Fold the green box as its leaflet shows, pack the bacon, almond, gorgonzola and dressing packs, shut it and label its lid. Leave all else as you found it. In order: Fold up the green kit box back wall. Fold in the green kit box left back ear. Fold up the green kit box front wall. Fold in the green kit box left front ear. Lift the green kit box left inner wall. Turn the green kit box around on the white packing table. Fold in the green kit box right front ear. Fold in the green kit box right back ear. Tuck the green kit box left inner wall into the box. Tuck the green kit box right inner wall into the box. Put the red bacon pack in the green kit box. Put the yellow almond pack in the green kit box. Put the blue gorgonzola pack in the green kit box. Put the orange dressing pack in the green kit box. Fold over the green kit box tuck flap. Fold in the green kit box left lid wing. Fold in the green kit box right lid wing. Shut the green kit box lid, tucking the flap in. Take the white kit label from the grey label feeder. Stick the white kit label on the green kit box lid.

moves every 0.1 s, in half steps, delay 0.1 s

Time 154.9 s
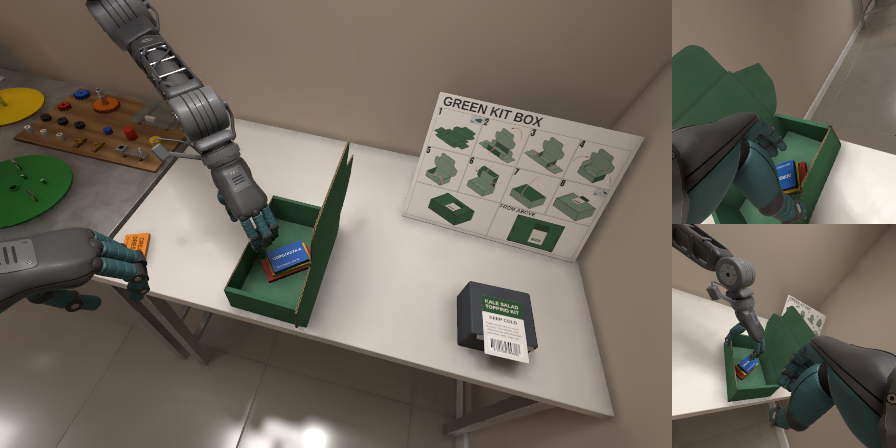C552 R440588297514598511578482560030t515524625i521569625m504570625r488570621e336532235 L460630348500600500429500570071t515497624i521410625m504410626r487409621e391576439

L372502505500442500500e416508512
L370510505500442500500e415504500
L373520504500442500500e402500482
L373532504500442500500e393496469
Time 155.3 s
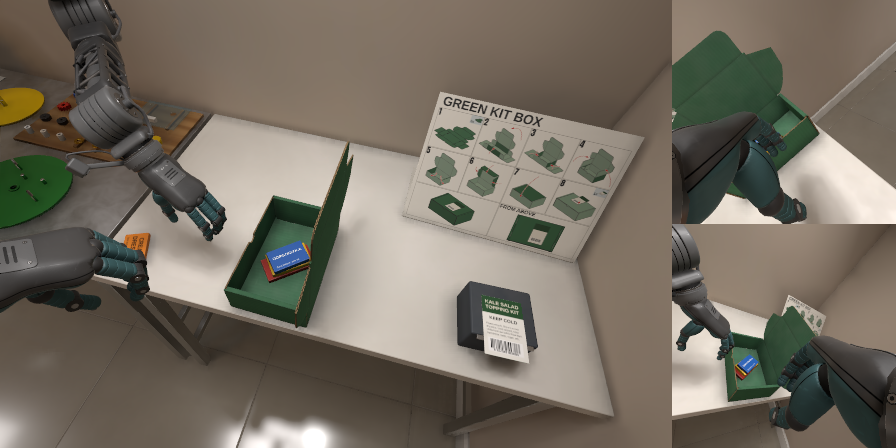C552 R440588297514598511578482560030t515524625i521569625m504570625r488570621e336532235 L434630349500600500407500536072t515497624i521410625m504410626r487409621e372578441

L375538505500444500500e395490463
L377542505502444501500e403484461
L386538505502448501500e419480462
L426524501501468498500
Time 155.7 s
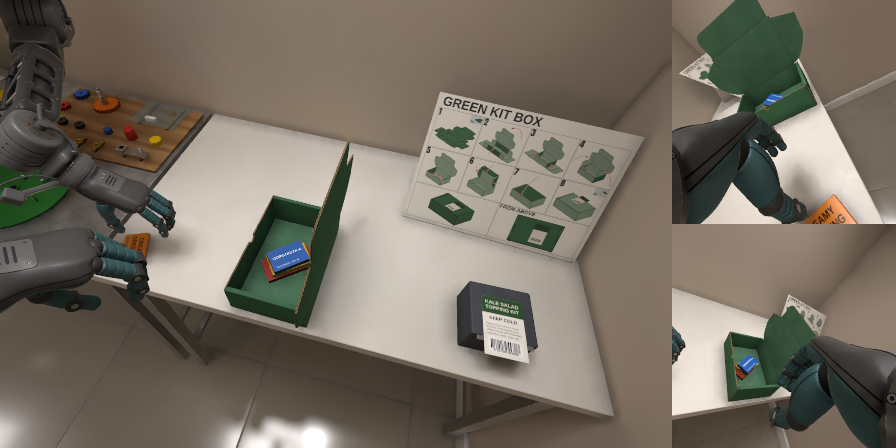C552 R440588297514598511578482560030t515524625i521569625m504570625r488570621e336532235 L408637350500600500400500495072t515497624i521410625m504410626r487409621e350576434

L473508500501488498500
hold
L503500499
L500506500
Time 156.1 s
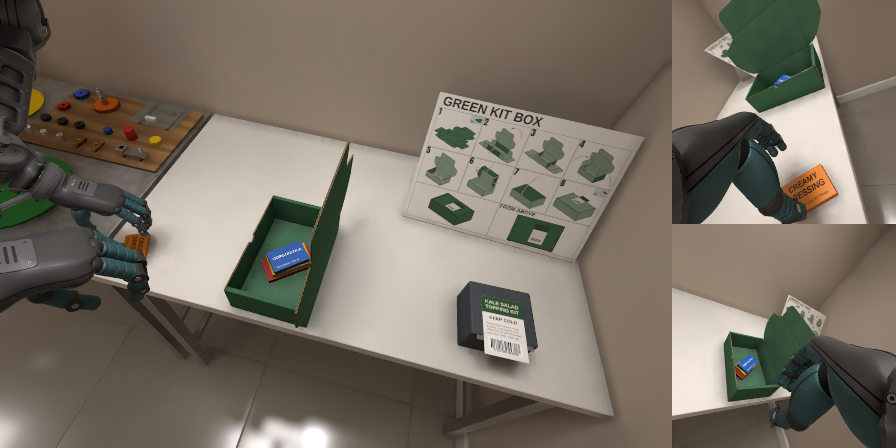C552 R440588297514598511578482560030t515524625i521569625m504570625r488570621e336532235 L399640350500600500402500481072t515497624i521410625m504410626r487409621e344575431

L497532501
L497556501
L496564500
L498556499
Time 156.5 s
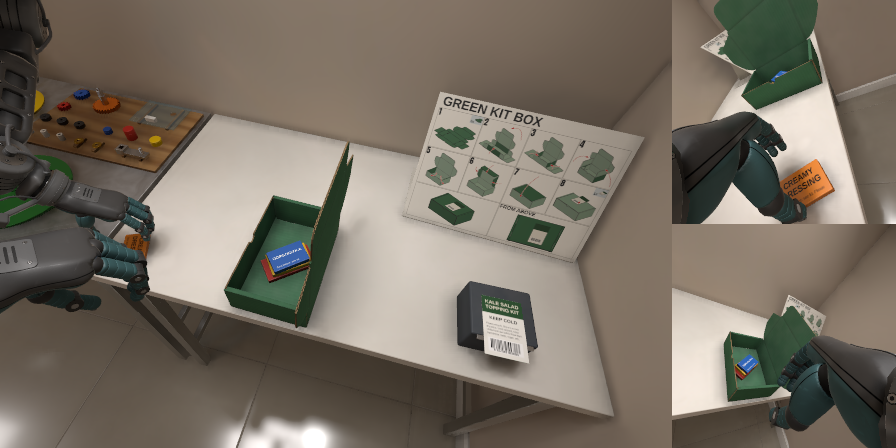C552 R440588297514598511578482560030t515524625i521569625m504570625r488570621e336532235 L398646351500600500402500481072t515497624i521410625m504410626r487409621e345575430

L500548500
L502540501
L500526500
Lt500494500i500506500m500506500r500507500
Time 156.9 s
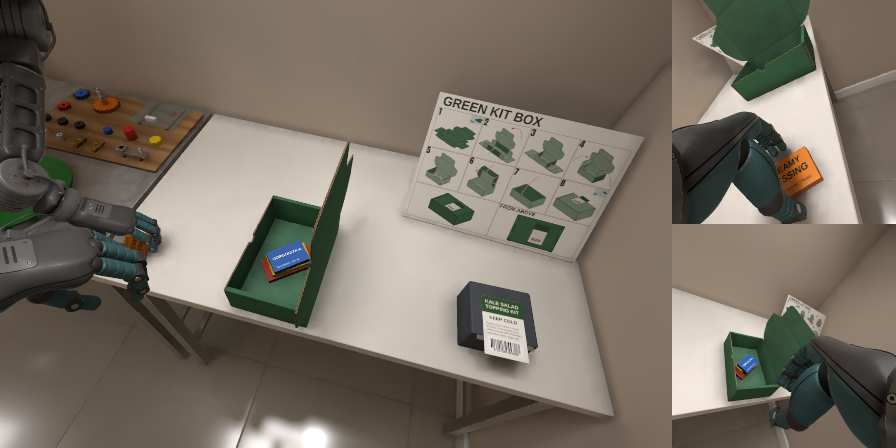C552 R440588297514598511578482560030t515524625i521569625m504570625r488570621e336532235 L398656350500600500402500481072t515497624i521410625m504410626r487409621e347576428

Lt500488500i500512500m501512500r500513500
Li500512500r500513500
Lt500488500i500512500m500512500r500512500
Lt501489500i500505500m500505500r500505500
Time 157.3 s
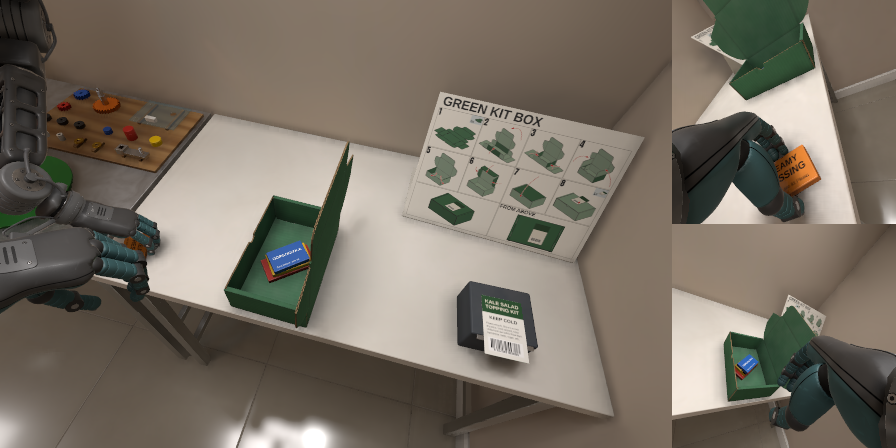C552 R440588297514598511578482560030t515524625i521569625m504570625r488570621e336532235 L398657350500600500402500481056t514491624i521420625m504419625r487420621e348576427

Lt501490500i500505500m500505500r500504500
Lt501499500i500502500m500500499r501500500
Lt501495499i500505499m500501499r500501500
Lt501490499i500507499m500502499r500502500
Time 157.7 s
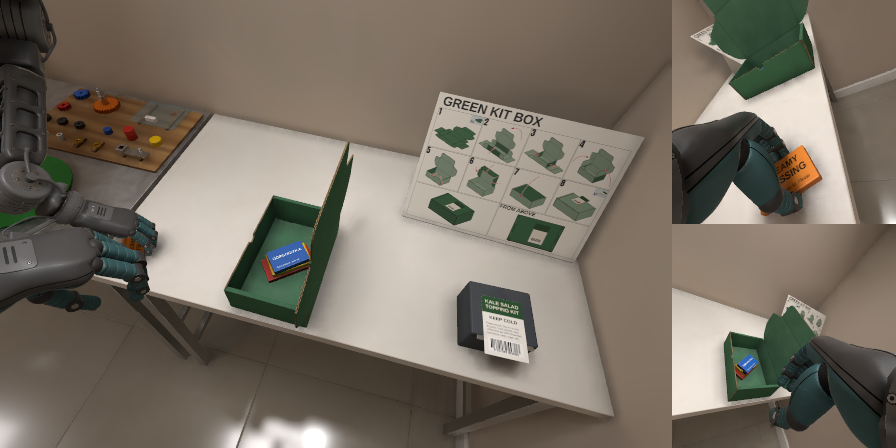C552 R440588297514598511578482560030t515524625i521569625m504570625r488570621e336532235 L398657350500600500402500481047t515487625i521425626m504424625r488425622e348576427

hold
Lt501487499i499507499m500504500
Li499507499m500504500
Li499508499
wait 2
L499470502
L505434503500504500500
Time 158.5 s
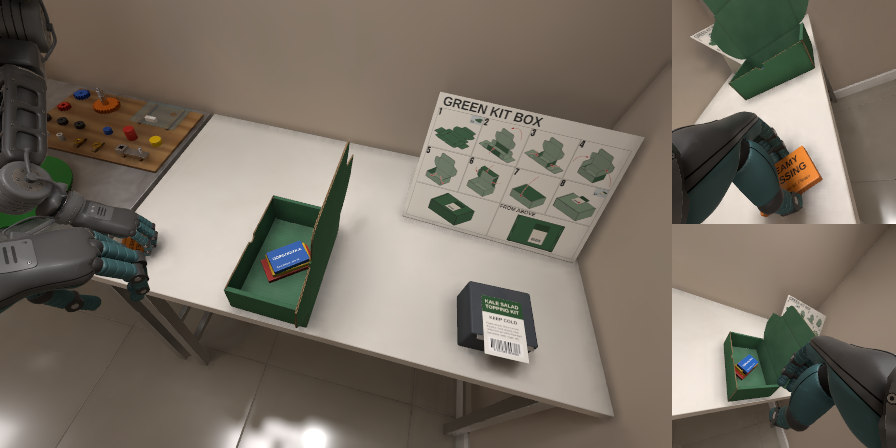C552 R440588297514598511578482560030t515524625i521569625m504570625r488570621e336532235 L398657350500600500402500481045t515487624i521426625m504426625r487426622e348576427

L529414501500514500500e502500532
L556416499500526500500e526506533
L587424496500538500500t500487498i500507499r500502500e550512534
L606434495500546500500e569514532
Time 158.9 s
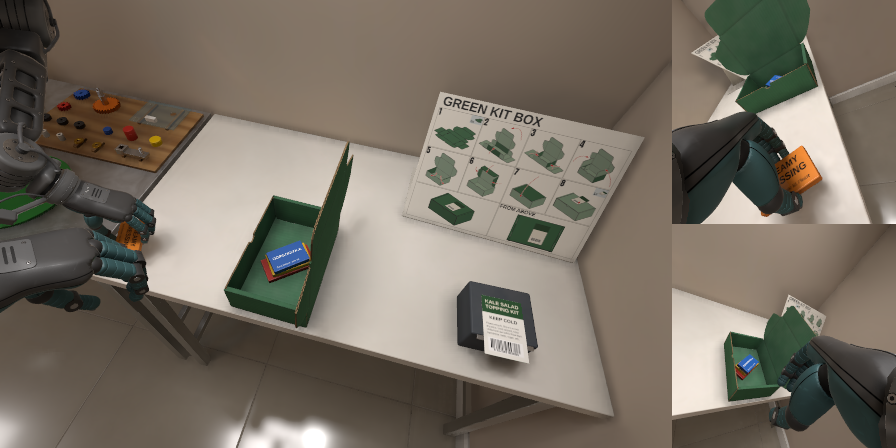C552 R440588297514598511578482560030t515524625i521569625m504570625r488570621e336532235 L403642350500600500400500491045t515486624i521426626m504426625r487426622e348576433

L617446494500550500500e589514531
L622458494500552500500e604508529
L624476493500556500500e615502529
L628490495500558500500e623492526
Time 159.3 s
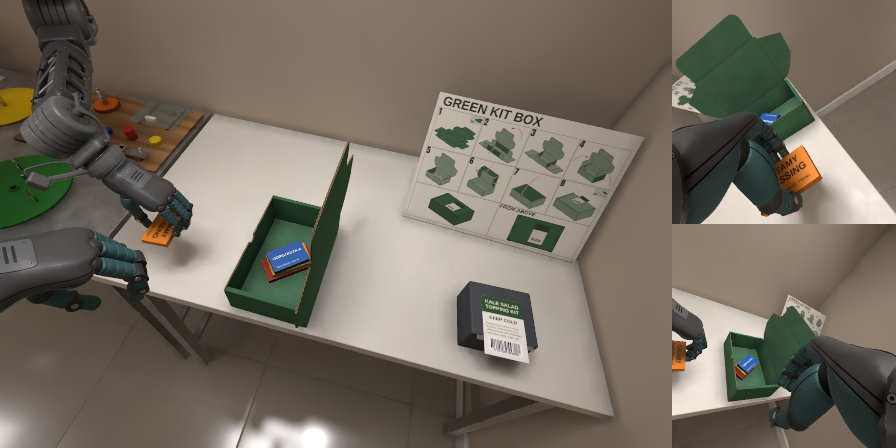C552 R440588297514598511578482560030t515524625i521569625m504570625r488570621e336532235 L426631349500600500403500525045t515486624i521426626m504426625r487426622e366578439

L628500495500558500500t499488499m500504499e630482522
L628502495500556500500e632470517
L626504494500556500500
L626504494499556502500
